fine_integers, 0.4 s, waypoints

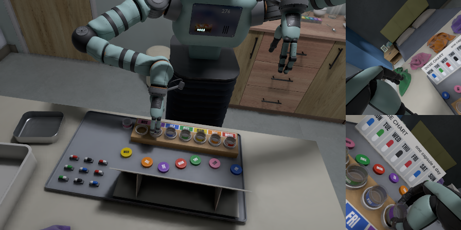R 445 -203 72, 0 0 -100, 99 -15 0, 28, tips 13 20 104, 18 59 105, 3 61 105. L 474 107 391, 0 0 -100, -100 0 0, 81, tips 13 10 103, 18 -89 104, 3 -90 105. Base. Camera 1042 -196 721, -71 5 -70, 0 100 7
44549,-20288,7233,23834,20454,24,2754,1289,2010,10401,1756,5942,10516,286,6106,10527,47386,10703,39065,22212,-22194,-19,8060,1271,1032,10331,1784,-8905,10426,344,-8954,10524,0,0,0

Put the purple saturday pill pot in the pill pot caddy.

44531,-20339,6259,23828,20438,24,2942,1288,1860,10408,1772,6096,10514,311,6251,10517,47401,10705,39060,22211,-22195,-27,8060,1270,1032,10331,1784,-8905,10426,344,-8954,10524,-13,-15,0
